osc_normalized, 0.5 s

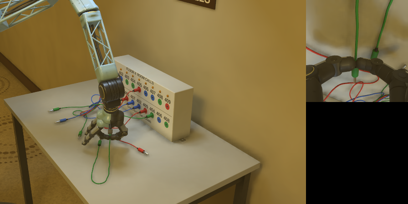R 588 -272 45, 5 28 -96, -92 38 7, 0, tips 0 -15 158, 30 105 172, 0 7 160, -30 100 175. Base. Camera 136 -1589 888, 40 81 -43, 90 -43 3

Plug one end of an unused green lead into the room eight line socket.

[-0.001, 0.003, 0.034, 0.000, 0.000, 0.000, 0.99, 0.000, -0.007, 0.001, 0.000, -0.013, 0.002, 0.000, 0.013, 0.000, 0.000, 0.023, -0.018, 0.000, 0.000, 0.000]
